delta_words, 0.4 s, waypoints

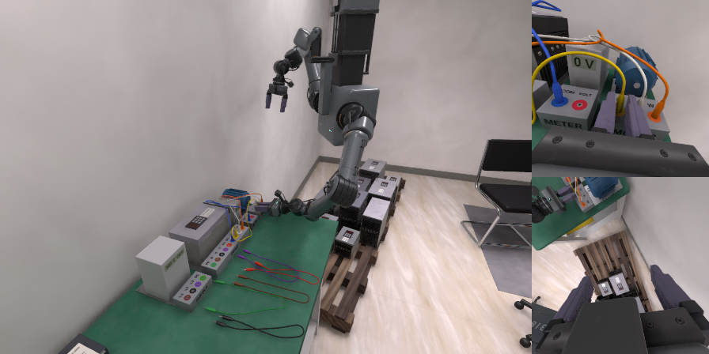R 42 334 1510, -16 98 -8, -74 -7 67, 94. L -56 753 1176, -91 20 37, 38 0 92, 19. Base. Camera 817, -1 45 90, 100 2 0

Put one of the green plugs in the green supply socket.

R right 0 L right 10 up 17 near 4 tipaway 0 B500500500
